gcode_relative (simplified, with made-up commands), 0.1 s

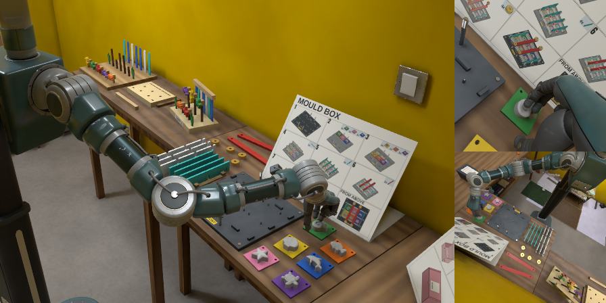R 419 -655 54, -2 1 -100, 100 -2 -2, 43, tips 15 18 124, 24 76 125, 6 76 125, -10 40 66, -21 39 59. Base. Camera -521 -1031 833, 71 50 -50, 59 -81 2

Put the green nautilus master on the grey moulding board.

G91 G1 X5.2 Y-0.6 Z8.2 A0.0 B0.0 C0.0 S42.9
